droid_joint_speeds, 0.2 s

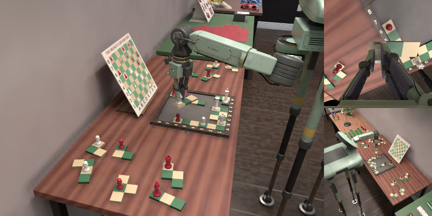R joints -81 106 79 97 73 98 17, 661 257 177, 1 1 -100, -58 -81 -1, 11. Torso joints 617. Base. Camera 512 1240 731, 19 -83 -53, -97 -22 1

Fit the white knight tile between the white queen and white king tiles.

[-0.12, -0.03, -0.28, 0.86, -0.14, -0.02, 0.31, 1.00, 0.000, 0.000, 0.000, 0.00]
